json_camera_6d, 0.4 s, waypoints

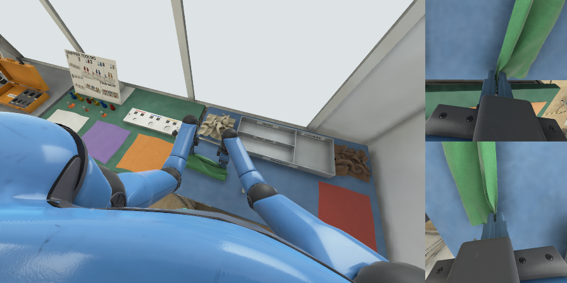R 62 133 909, -8 71 70, 30 -65 69, 3. L -128 60 953, -8 70 71, -31 66 -69, 8. Base. Camera 896, 0 -51 -86
{"right": {"position": [0.062, 0.133, 0.909], "rotation": [-0.949, -0.270, 0.160, 0.303, -0.654, 0.693], "gripper": 0.003}, "left": {"position": [-0.128, 0.060, 0.953], "rotation": [0.948, 0.272, -0.164, -0.307, 0.656, -0.689], "gripper": 0.008}, "base": [0.000, 0.000, 0.000]}

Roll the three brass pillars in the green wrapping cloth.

{"right": {"position": [0.063, 0.133, 0.914], "rotation": [-0.949, -0.270, 0.161, 0.304, -0.651, 0.695], "gripper": 0.000}, "left": {"position": [-0.128, 0.060, 0.959], "rotation": [0.948, 0.273, -0.163, -0.307, 0.657, -0.689], "gripper": 0.008}, "base": [0.000, 0.000, 0.000]}
